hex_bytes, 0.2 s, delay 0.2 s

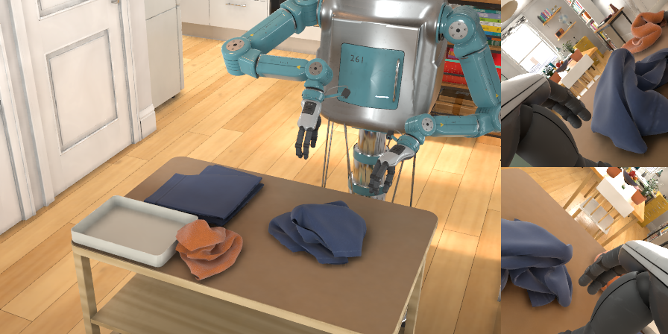R 167 826 1654, 0 100 0, -42 0 -91, 60, tips 15 9 124, 21 84 125, 4 84 126. L 367 917 1581, -25 93 -28, 61 38 69, 56, tips 15 -11 124, 21 -82 126, 4 -83 125. Base. Camera 1829, 0 47 88, 100 0 0

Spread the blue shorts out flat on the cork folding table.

8008008008008008005FD8008008008008008008008008008FA80184C95587C8B26B8800800800800800800800800800800800800
